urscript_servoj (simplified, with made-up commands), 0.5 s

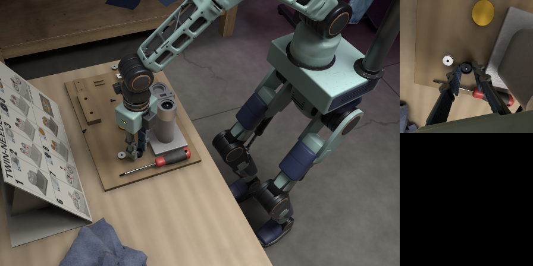R joints -1 48 -6 84 7 48 -119, 601 -27 841, 0 0 -100, -93 -36 0, 28. Torso joints 343. Camera 959 657 1851, -41 -49 -77, -83 55 9
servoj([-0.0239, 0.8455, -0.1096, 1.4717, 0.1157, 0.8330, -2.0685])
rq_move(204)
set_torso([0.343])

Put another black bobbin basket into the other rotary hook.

servoj([-0.0330, 0.7065, -0.1388, 1.4596, 0.1198, 0.9900, -1.9466])
rq_move(209)
